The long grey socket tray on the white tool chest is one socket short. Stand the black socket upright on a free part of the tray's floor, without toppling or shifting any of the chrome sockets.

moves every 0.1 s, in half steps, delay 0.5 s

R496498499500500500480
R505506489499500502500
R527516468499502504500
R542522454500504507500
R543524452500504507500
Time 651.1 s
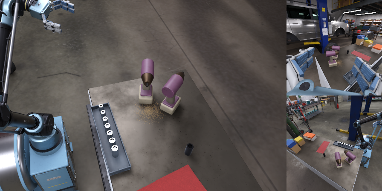C548 R423653493594520474470521407120

R542526451501502506500
R540524453501502506500
R539522454500502507500
R541522455500502507500
R541522455499502504500
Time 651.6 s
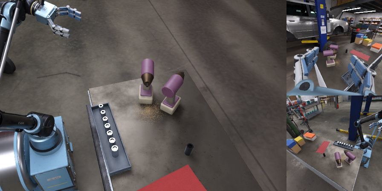C548 R431657486593523472467519408100

R542524454499502504500
R542524454500502507500
R542524454500504507500
R546524452500504507500
R550526450500504507500
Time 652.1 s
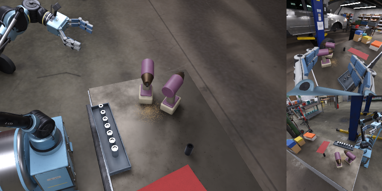C548 R444664473591529469464517408100

R554528447500504507500
R559532441500504507500
R564534437501504508500
R569538433500504510500
R574540430500504510500
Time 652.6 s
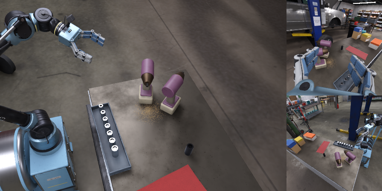C548 R457671461588535467460514409100

R577542429500504510500
R577542429500506510500
R577544429502506511500
R578544430502504511500
R578544430500504510500
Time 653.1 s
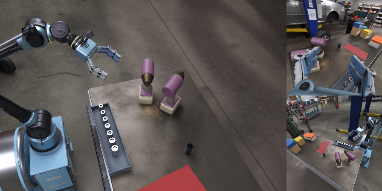C548 R475682445583542464456511411100

R579546433500504510500
R579548436502504511500
R579548436502504511500
R581548437502504511500
R581548440502504511500
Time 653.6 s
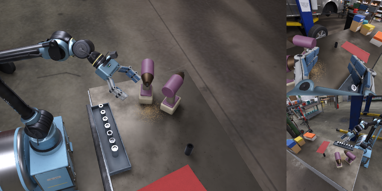C548 R494692429578550462452508412100

R582550443502504511500
R579552446502504511500
R583554451503504510500
R584554454503504510500
R584556461501502508500
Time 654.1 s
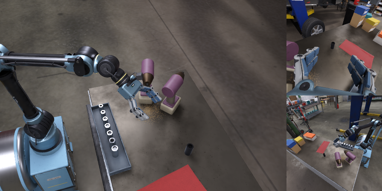C548 R519707410571559460449504414100

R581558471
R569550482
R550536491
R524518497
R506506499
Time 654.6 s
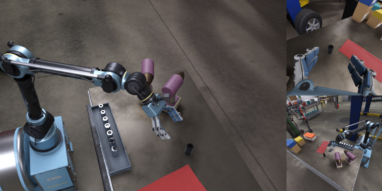C548 R542722396563566459445501416100

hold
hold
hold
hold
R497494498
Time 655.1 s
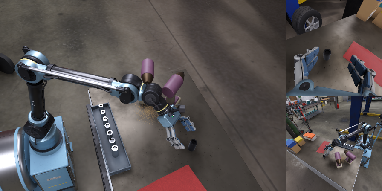C548 R556732393562567459445500416100

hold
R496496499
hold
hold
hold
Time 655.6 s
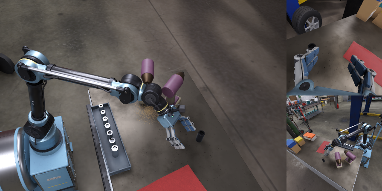C548 R556732393562567459445500416100

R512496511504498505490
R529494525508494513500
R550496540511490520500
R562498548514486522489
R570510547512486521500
